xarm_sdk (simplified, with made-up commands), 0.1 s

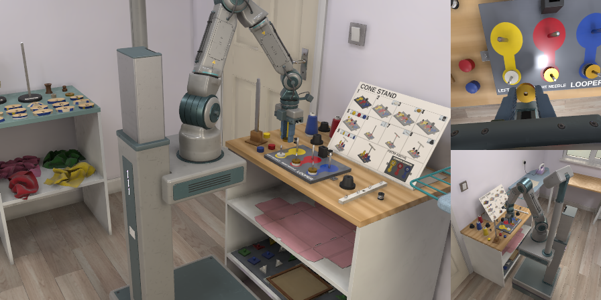R 409 -47 863, 0 0 -100, -1 -100 0, 29. Base. Camera -706 -1329 1524, 50 77 -39, 84 -54 1
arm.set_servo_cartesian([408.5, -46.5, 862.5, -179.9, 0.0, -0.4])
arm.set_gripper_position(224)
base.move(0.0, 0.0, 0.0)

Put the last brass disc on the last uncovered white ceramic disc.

arm.set_servo_cartesian([410.8, -17.1, 847.4, -180.0, 0.5, -0.4])
arm.set_gripper_position(0)
